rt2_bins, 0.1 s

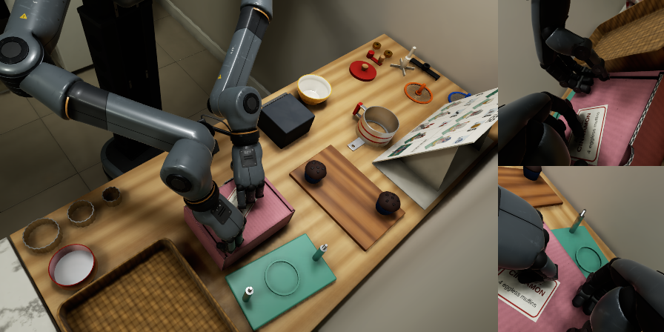R 643 -362 95, -18 2 -98, 97 15 -18, 27, tips 17 26 123, 25 69 125, 6 69 124, -14 68 121. L 626 -255 75, 16 0 -99, -76 64 -12, 14, tips 15 -25 107, 26 -67 108, 6 -44 75, -13 -41 67. Base. Camera 819 -637 819, -26 51 -82, 78 62 13

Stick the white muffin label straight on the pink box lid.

0 128 128 128 128 128 128 164 128 128 128 128 128 128 128 127 129 128 128 128 134 124 120 127 126 129 214 128 128 128 128 128 128 128 128 128 128 128 128 128 128 128
